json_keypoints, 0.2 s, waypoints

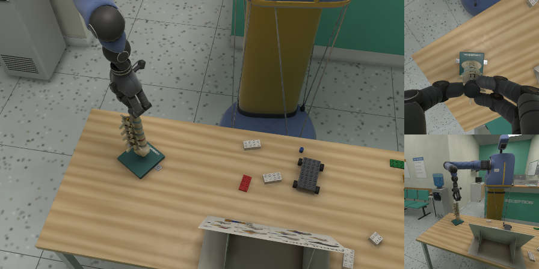R 531 -544 306, -1 1 -100, 64 77 0, 16, tips 0 -23 159, 15 17 160, -15 15 160. Base. Camera 1376 -249 1415, -56 -5 -83, -6 100 -1
{"arm": {"points": [532.2, -544.7, 426.5, 519.8, -557.5, 306.4, 542.9, -529.6, 306.5], "thumb": [0.0, -23.0, 158.8], "index": [15.2, 16.5, 160.0], "middle": [-15.2, 14.9, 159.6]}, "base": [0.0, 0.0, 0.000]}

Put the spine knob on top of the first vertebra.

{"arm": {"points": [532.2, -544.0, 421.8, 524.4, -551.2, 301.8, 538.2, -534.5, 301.9], "thumb": [0.0, -16.4, 156.2], "index": [15.2, 9.8, 157.1], "middle": [-15.2, 10.3, 157.6]}}
